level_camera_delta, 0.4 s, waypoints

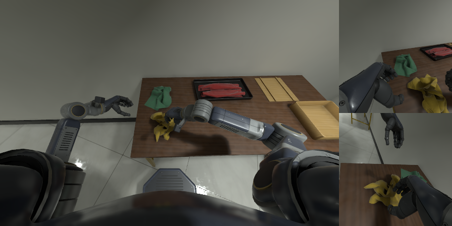R 14 554 284, -6 99 -8, -72 1 69, 40, tips 15 20 124, 21 74 125, 4 75 125, -13 75 122, -27 77 109. L -219 508 350, 62 79 1, 1 0 -100, 51, tips 15 -14 124, 21 -80 125, 4 -80 125, -13 -81 121, -27 -82 110. Base. Head 0 57. Camera 674, 0 84 54, 100 0 0

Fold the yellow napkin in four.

R467516487500476500499t500501500i500499500m500499500r500500500l500499500 L488496504500500482501t500500500i500500500m500501500r500500500l500501500 B500500500
